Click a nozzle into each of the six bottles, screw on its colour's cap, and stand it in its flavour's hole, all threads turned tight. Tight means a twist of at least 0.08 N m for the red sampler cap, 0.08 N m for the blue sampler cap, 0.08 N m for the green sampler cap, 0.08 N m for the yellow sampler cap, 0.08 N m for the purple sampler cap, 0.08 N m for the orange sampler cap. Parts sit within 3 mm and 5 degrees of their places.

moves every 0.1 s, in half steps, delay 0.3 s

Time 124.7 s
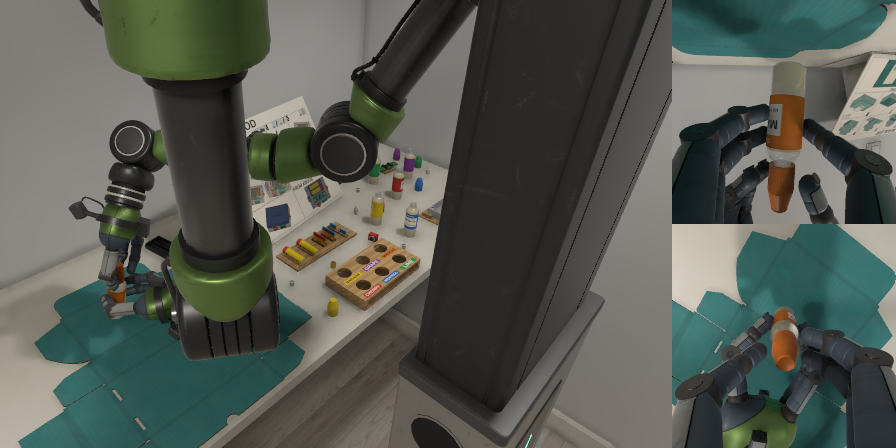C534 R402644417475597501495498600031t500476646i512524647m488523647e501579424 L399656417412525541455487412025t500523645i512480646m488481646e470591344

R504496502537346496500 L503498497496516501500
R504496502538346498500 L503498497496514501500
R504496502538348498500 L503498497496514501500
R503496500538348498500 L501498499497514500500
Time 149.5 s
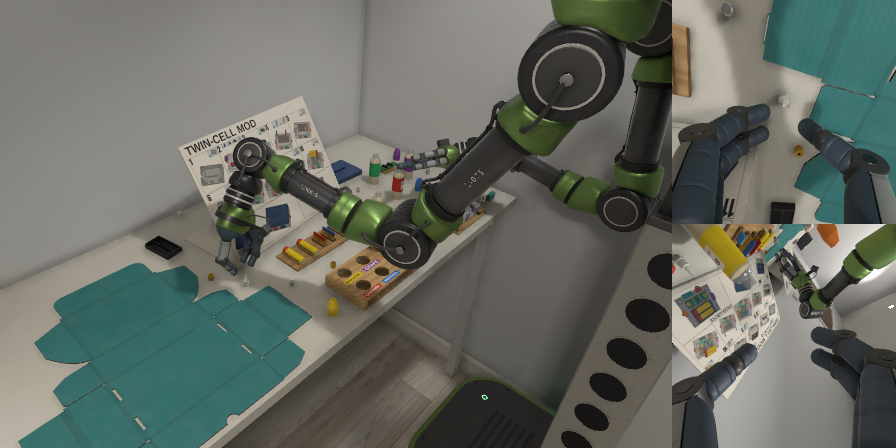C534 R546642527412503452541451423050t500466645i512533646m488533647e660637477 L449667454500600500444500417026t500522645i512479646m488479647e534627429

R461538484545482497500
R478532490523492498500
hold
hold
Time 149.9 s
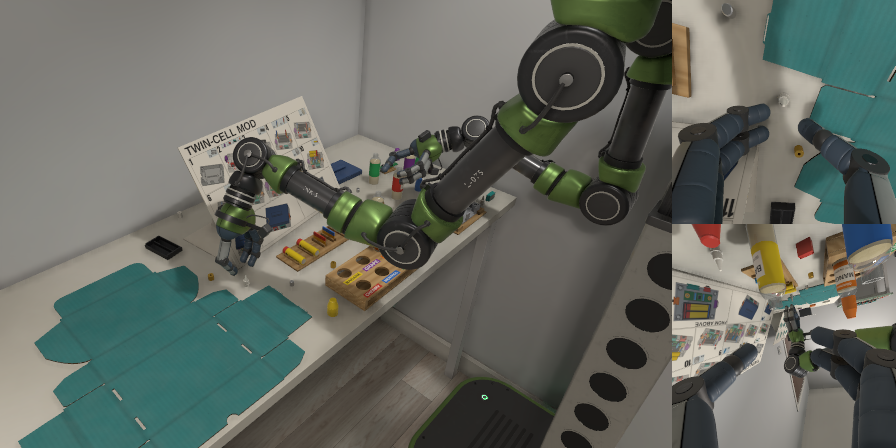C534 R536647523425536445556492418050t500466645i512533646m488533647e654638485 L449667454500600500444500417026t500522645i512479646m488479647e534627429

hold
hold
R500510497 L506516497
R496524493 L510534496
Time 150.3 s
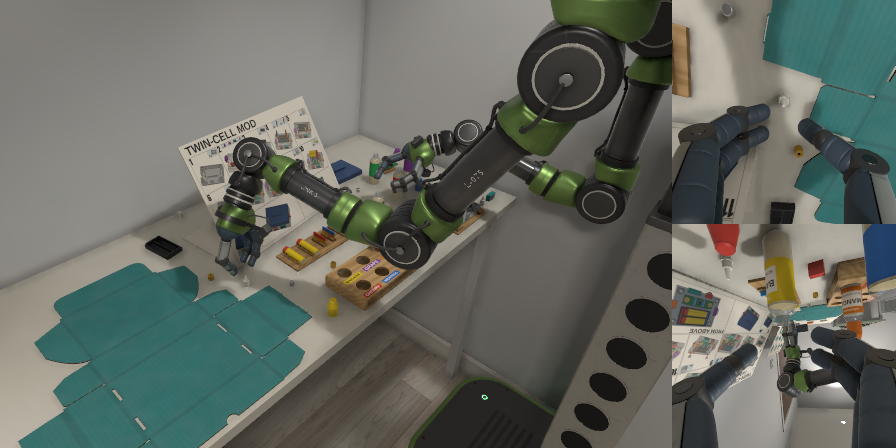C534 R533651522427542446559500420050t500466645i512533646m488533647e653638486 L449667454500600500444500417026t500522645i512479646m488479647e534627429

R492542488 L510550496
R489556485 L509554498
R485564484 L506542497
R482566484 L504524499
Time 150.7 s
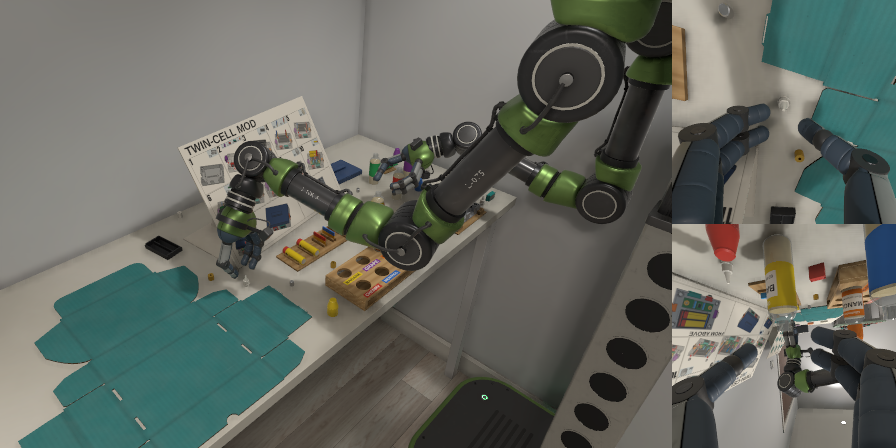C534 R533653522427542446559500420050t500466645i512533646m488533647e653638486 L449670454500600500444500417026t500522645i512479646m488479647e534627429

R484556485
R488544489
R493526493
hold
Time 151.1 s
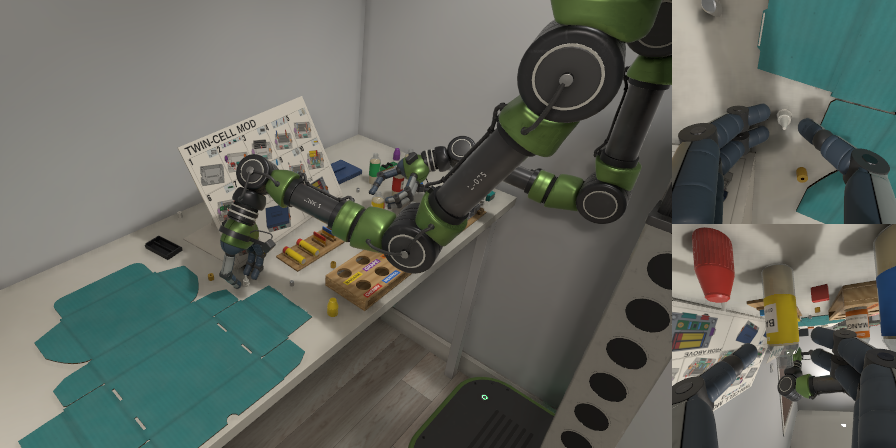C534 R530663520427542446559500420050t500466645i512533646m488533647e653638486 L450676454500600500444500417026t500522645i512479646m488479647e536628428

R500504497
hold
hold
Lt500492500i500505501m500505500
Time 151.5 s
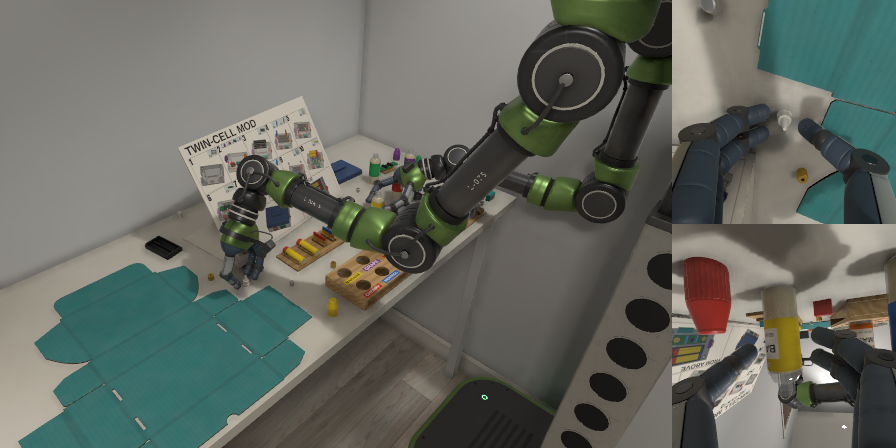C534 R529667518427542446559500420050t500466645i512533646m488533647e652638487 L450676454500600500444500417026t500522645i512479646m488479647e536628428

Lt500493501
Lt500492500i500505501
Lt500494500i500506500
Li500507499
Li500507499
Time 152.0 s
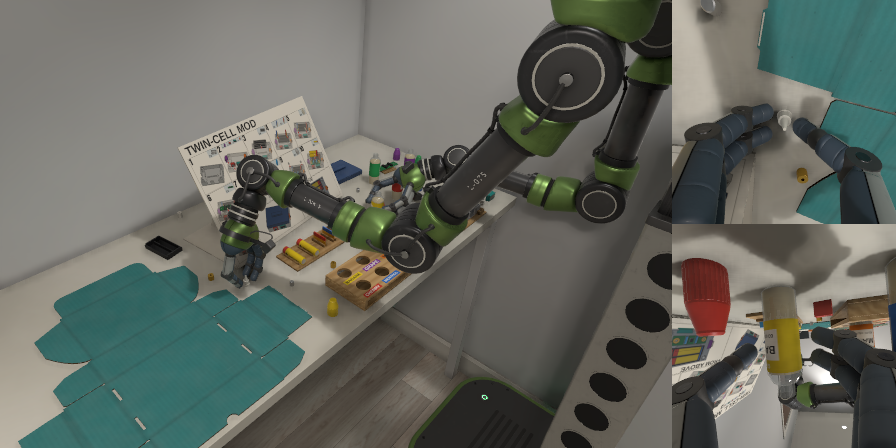C534 R529667518427542446559500419050t500466645i512533646m488533647e652638487 L450676454500600500444500417016t500516646i512482647m488483647e536628428

Li500505499
Lt500498499i500507499
Lt500497499i500507499
Lt500496498i500508498
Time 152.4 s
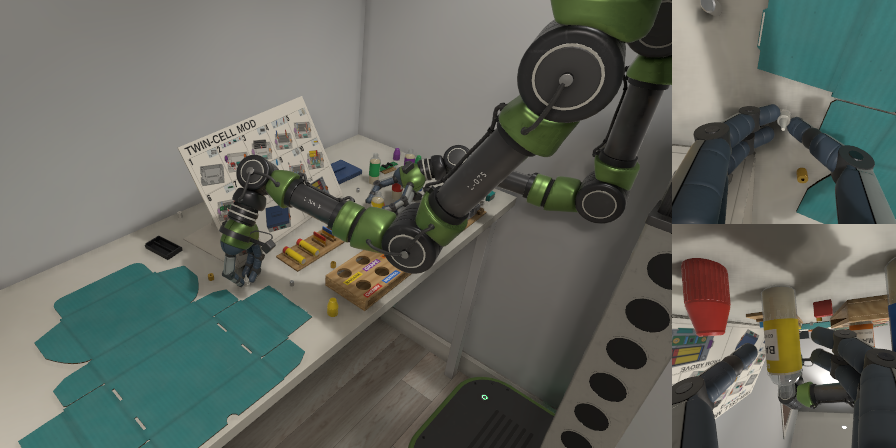C534 R529667518427542446559500419050t500466645i512533646m488533647e652638487 L450676454500600500444500417009t500512646i512488647m488484646e536628428

Lt500495498i500509497
Lt500494497i500510496
Lt500493497
hold
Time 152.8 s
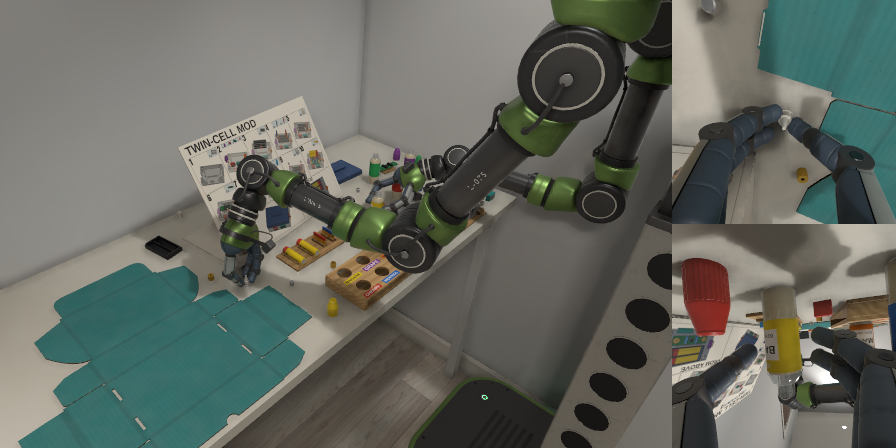C534 R529667518427542446559500419050t500466645i512533646m488533647e652638487 L450676454500600500444500417008t500512646i512490648m488484646e536628428

Rt500504500i500496500m500496500 L503496500
Rt500505500m500495500 L506478503
R503498500499502499500i500496500m500495500 L514456509500506500500
Rt500505500i500496500m500495500 L537440529500520500500
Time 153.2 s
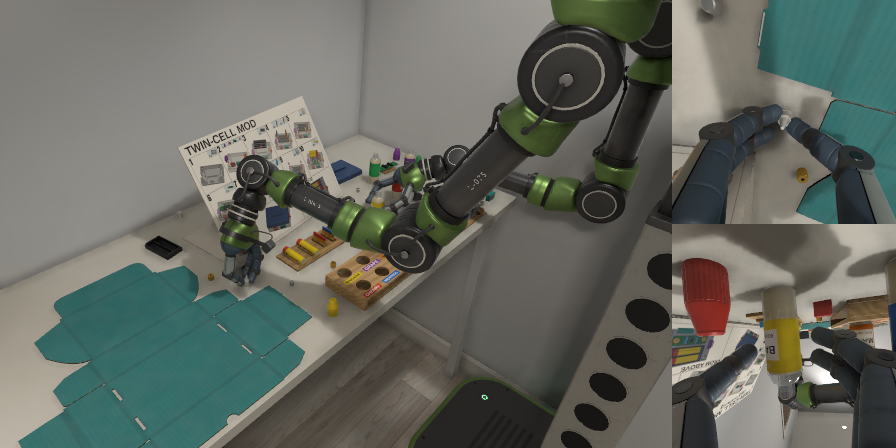C534 R529667518427542446559500419049t500466645i512533646m488533647e652638487 L450676454500600500444500417007t500511645i512490648m488484646e536628428

R503498500496502498500t500505500i500496500m500495500 L564434553500536500500
R501498499497500500500t500505500i500496500m500495500 L592438578500554500500
R503498500500500500500t500505500i500496500m500495500 L610442592500568500500
Rt500505500i500496500m500495500 L618448598500580500500
